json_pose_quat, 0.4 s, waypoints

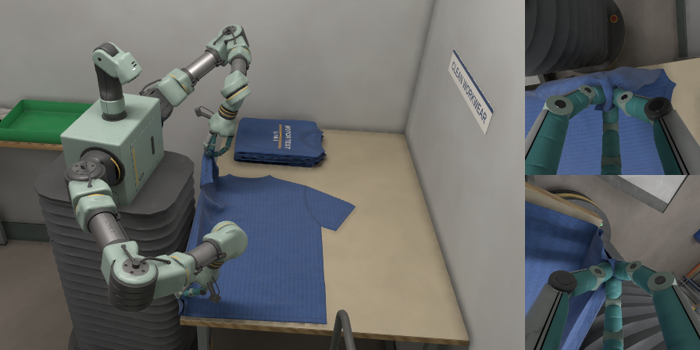R 305 -272 873, -51 -9 -85, -84 -14 52, 2, tips 0 -8 147, 8 5 147, -8 6 147. L 234 228 998, -32 -5 -95, -47 87 11, 4, tips 0 6 147, 10 -8 147, -8 -7 147. Base. Camera 680 -1142 1936, -16 80 -58, 97 22 4
{"right": {"position": [0.305, -0.272, 0.873], "rotation": [0.207, 0.734, -0.623, -0.175], "gripper": 0.002, "thumb": [0.000, -0.008, 0.147], "index": [0.008, 0.005, 0.147], "middle": [-0.008, 0.006, 0.147]}, "left": {"position": [0.234, 0.228, 0.998], "rotation": [0.163, 0.250, -0.954, -0.017], "gripper": 0.004, "thumb": [0.000, 0.006, 0.147], "index": [0.010, -0.008, 0.147], "middle": [-0.008, -0.007, 0.147]}, "base": [0.000, 0.000, 0.000]}

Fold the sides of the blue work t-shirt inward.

{"right": {"position": [0.325, -0.268, 0.869], "rotation": [0.246, 0.722, -0.613, -0.208], "gripper": 0.032, "thumb": [0.000, 0.019, 0.128], "index": [-0.023, -0.014, 0.119], "middle": [0.023, -0.013, 0.119]}, "left": {"position": [0.255, 0.228, 0.968], "rotation": [0.162, 0.250, -0.954, -0.016], "gripper": 0.033, "thumb": [0.000, -0.023, 0.127], "index": [-0.021, 0.013, 0.119], "middle": [0.023, 0.013, 0.119]}, "base": [0.000, -0.001, 0.001]}
